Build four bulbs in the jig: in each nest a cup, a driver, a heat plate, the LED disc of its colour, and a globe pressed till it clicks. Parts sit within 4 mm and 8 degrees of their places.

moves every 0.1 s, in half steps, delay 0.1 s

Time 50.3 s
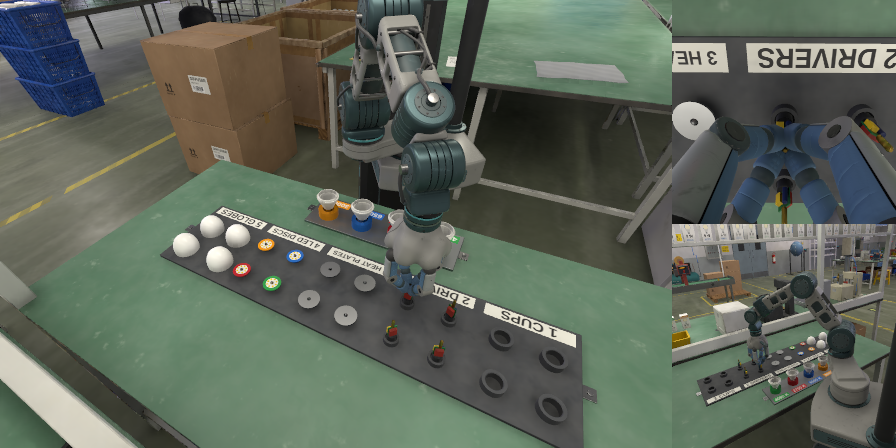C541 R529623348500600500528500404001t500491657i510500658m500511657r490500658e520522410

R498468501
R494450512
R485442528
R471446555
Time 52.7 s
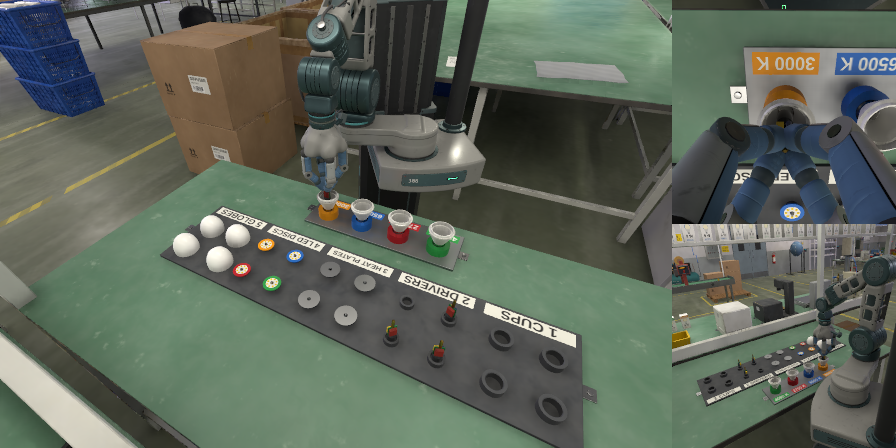C541 R488615423500600500528500404001t500491657i510500657m500511657r490500658e511509478

hold
R500500500
R500504500
R501508502
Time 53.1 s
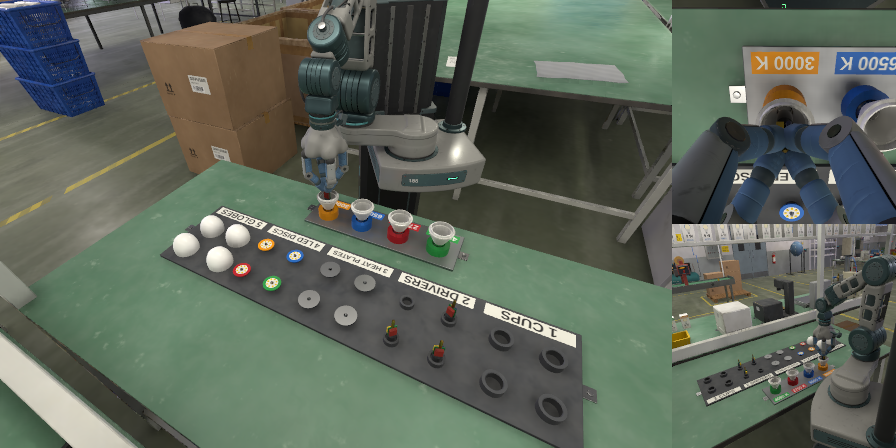C541 R488615423500600500528500404001t500491657i510500657m500511657r490500658e511509478

R500510500
R500510500
R500510500
R500510500
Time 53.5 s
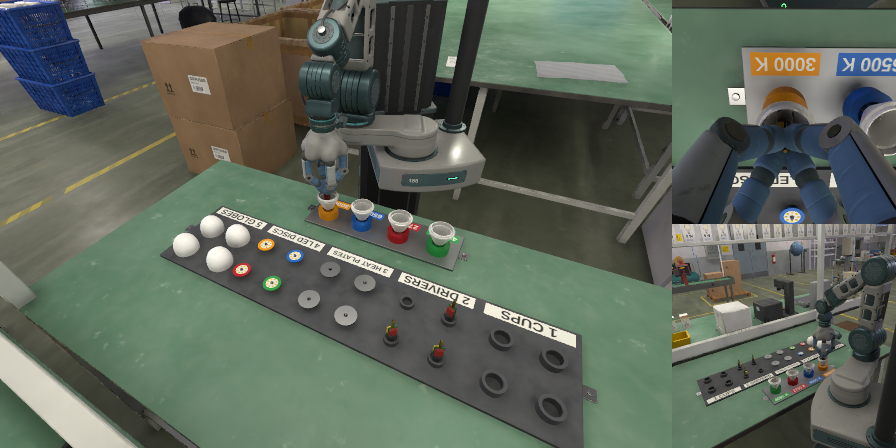C541 R489617423500600500528500404001t500491657i510500657m500511657r490500658e511509476

R500510500
R500510500
R500510500
R500510500
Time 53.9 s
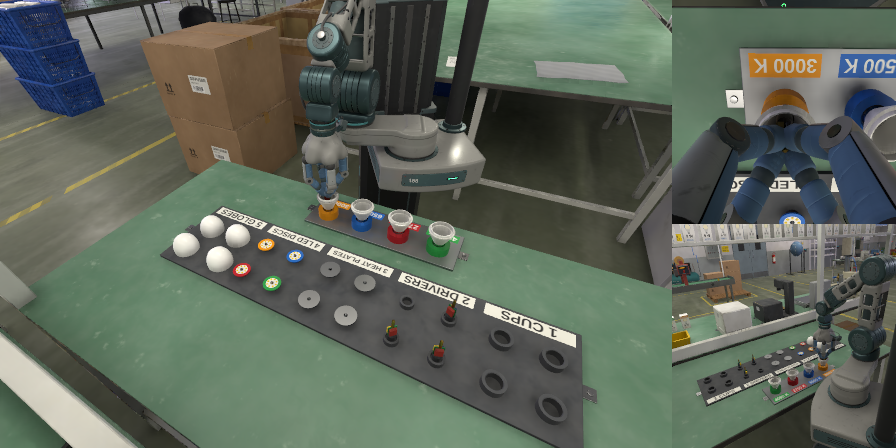C541 R489619423500600500528500404001t500491657i510500657m500511657r490500658e510509474

R500510500e490502497
R500508500e492504499
R502506503
hold
